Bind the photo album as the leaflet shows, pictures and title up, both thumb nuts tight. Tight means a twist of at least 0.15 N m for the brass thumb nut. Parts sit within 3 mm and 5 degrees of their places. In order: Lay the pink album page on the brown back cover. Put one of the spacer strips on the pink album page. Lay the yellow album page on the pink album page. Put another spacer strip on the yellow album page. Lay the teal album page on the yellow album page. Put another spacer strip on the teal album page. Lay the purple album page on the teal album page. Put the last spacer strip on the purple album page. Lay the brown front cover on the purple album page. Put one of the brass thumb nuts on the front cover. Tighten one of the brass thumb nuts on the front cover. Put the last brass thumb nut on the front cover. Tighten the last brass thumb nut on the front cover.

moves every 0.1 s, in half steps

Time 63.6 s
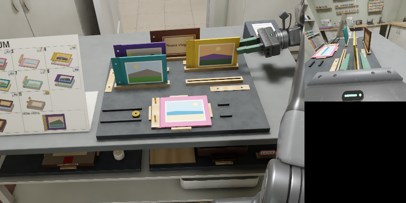C543 R558652466402517502502500600030e585577403

R480502498
R487500497
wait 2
R499498498500500500470
hold
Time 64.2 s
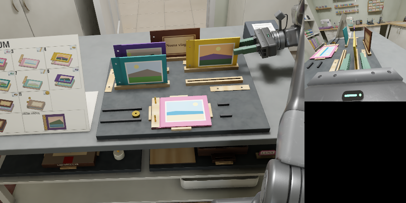C543 R555652466402517502502500600030e584576403

hold
hold
hold
hold
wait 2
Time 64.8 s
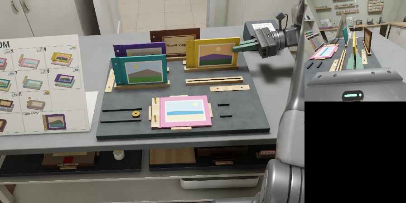C543 R555652466402517502502500600004e584576403

R499492498
R499484498
R497472497
R497460497
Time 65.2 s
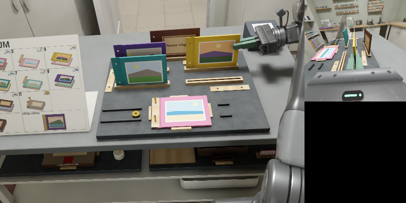C543 R555648466402518502502500600004e584574402

R495452494496500501500
R491448486490500500500
R480450472477502500500
R470456457462502500500
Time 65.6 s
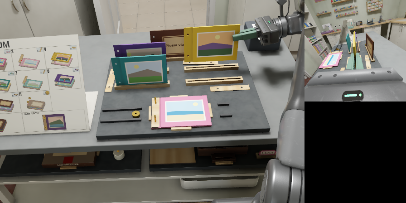C543 R552638462402517501503513599004e581567397

R462466443449504500500
R457474434439504498500
R453484430435504496500
R450494429435504496500
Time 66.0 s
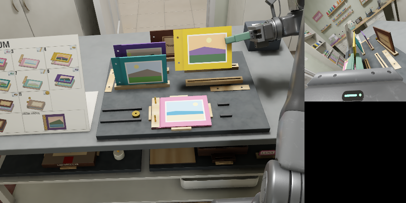C543 R544633451402518497506550586004e576556390

R453506430435504496500
R453514430435504496500
R453524430435504493500
R453534430435502493500
